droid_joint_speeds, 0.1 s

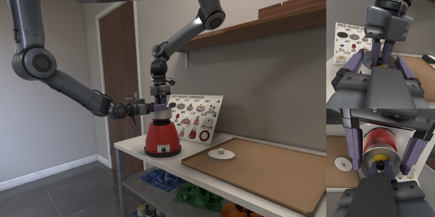R joints 67 24 -107 89 -62 -21 7, 405 -116 223, 0 0 -100, 57 82 0, 23. L joints -6 3 -30 68 -26 26 -13, 393 -100 242, 60 -80 1, -80 -60 0, 94. Torso joints 753. Base. Camera -559 -178 365, 99 5 -14, 5 -100 -5

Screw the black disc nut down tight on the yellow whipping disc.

[-0.21, 0.06, 0.35, -0.02, -0.21, -0.17, 1.92, 0.81, -0.02, 0.00, 0.01, 0.05, 0.00, -0.03, 0.01, 0.00, -0.010, 0.000, 0.000, 0.00]
